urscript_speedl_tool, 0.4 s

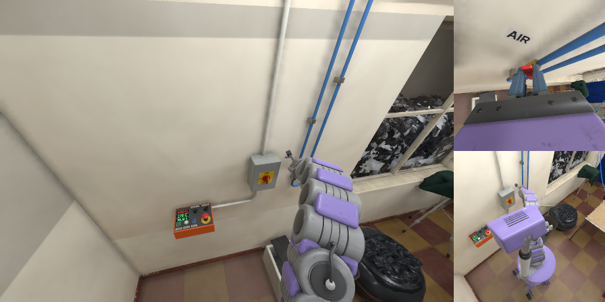R 421 578 723, 35 49 80, 69 -71 14, 18. Base. Camera 1817, 0 55 83, 100 0 0

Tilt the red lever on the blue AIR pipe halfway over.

speedl(in_tool([0.002, -0.001, 0.001, 0.00, 0.00, -0.02]), a=5)
rq_move(158)
set_base([0.000, 0.000, 0.000])
